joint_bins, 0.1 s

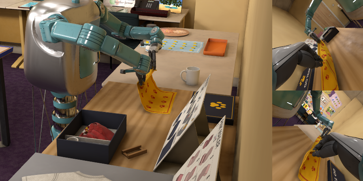R joints 109 36 -127 99 -8 36 80, 431 -53 152, -6 34 -94, -18 92 35, 0, tips 16 40 126, 22 54 126, 4 53 127. L joints 22 57 -19 112 109 -59 -64, 419 199 144, 15 -41 -90, -13 90 -43, 0, tips 14 -39 125, 22 -48 125, 4 -49 126. Torso joints 283. Base. Camera 943 -1842 865, -27 89 -38, 95 30 2

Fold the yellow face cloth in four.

126 129 127 132 127 124 127 0 128 128 128 128 128 128 128 128 128 121 130 130 131 128 131 125 0 128 128 128 128 128 128 128 128 128 128 128 128 128
